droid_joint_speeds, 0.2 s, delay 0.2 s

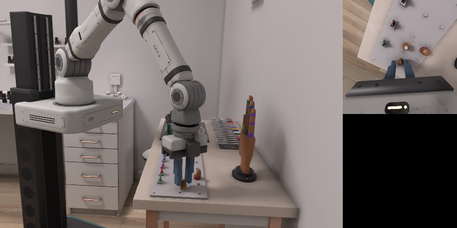R joints 22 53 88 0 40 -168, 621 -224 26, -1 0 -100, 56 83 -1, 22. Torso joints 533. Base. Camera 872 -884 361, -39 89 -22, 91 41 3

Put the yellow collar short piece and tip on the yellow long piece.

[0.00, 0.00, 0.00, 0.00, 0.00, 0.00, 0.87, 0.000, 0.000, 0.000, 0.00]
